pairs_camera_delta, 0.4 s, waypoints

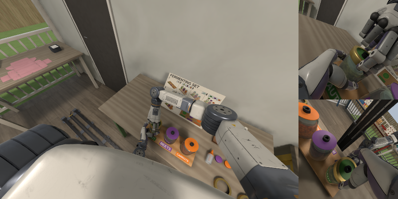R 46 159 680, -1 61 79, -15 78 -60, 81, tips 15 -1 125, 24 94 126, 6 95 125, -10 40 58, -21 40 53. L 37 206 732, 79 -19 58, 54 67 -51, 78, tips 15 0 125, 23 -93 126, 7 -93 125, -10 -43 56, -22 -42 51. Base. Head 20 52. Camera 768, 0 -61 -79

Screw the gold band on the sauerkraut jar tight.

R: position x=+1 y=+1 z=+1 rotation rx=-0.3 ry=+31.3 rz=+40.8 grip=-15 thumb thumb_x=+1 thumb_y=+29 thumb_z=-1 index index_x=-2 index_y=-17 index_z=+1 middle middle_x=+0 middle_y=-15 middle_z=-1 ring ring_x=+0 ring_y=+2 ring_z=-2 little little_x=+0 little_y=+1 little_z=-2 | L: position x=+1 y=+0 z=+0 rotation rx=+0.0 ry=-0.1 rz=+0.0 grip=-15 thumb thumb_x=+1 thumb_y=-31 thumb_z=-2 index index_x=-1 index_y=+15 index_z=+0 middle middle_x=+0 middle_y=+16 middle_z=-2 ring ring_x=+0 ring_y=+0 ring_z=+0 little little_x=+0 little_y=+0 little_z=+0 | base forward=+0 left=+0 turn_left=+0.0
